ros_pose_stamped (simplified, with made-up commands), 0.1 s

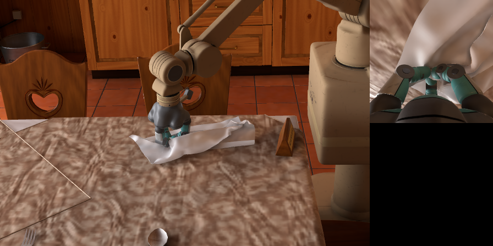R 602 418 785, 4 -8 -100, -53 84 -9, 3, tips 0 -13 112, 10 6 112, -10 6 112. Camera 424 1849 1603, 8 -88 -47, -100 -7 -5
pose: {position: {x: 0.6020, y: 0.4183, z: 0.7851}, orientation: {x: -0.277, y: 0.960, z: -0.044, w: 0.009}}
gripper: {position: 0.0030}
thumb: {thumb_x: 0.0000, thumb_y: -0.0127, thumb_z: 0.1125}
index: {index_x: 0.0101, index_y: 0.0059, index_z: 0.1116}
middle: {middle_x: -0.0098, middle_y: 0.0056, middle_z: 0.1116}

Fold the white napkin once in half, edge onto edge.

pose: {position: {x: 0.6021, y: 0.4187, z: 0.7847}, orientation: {x: -0.277, y: 0.960, z: -0.044, w: 0.009}}
gripper: {position: 0.0000}
thumb: {thumb_x: 0.0000, thumb_y: -0.0055, thumb_z: 0.1067}
index: {index_x: -0.0029, index_y: -0.0012, index_z: 0.0986}
middle: {middle_x: 0.0032, middle_y: -0.0024, middle_z: 0.0985}
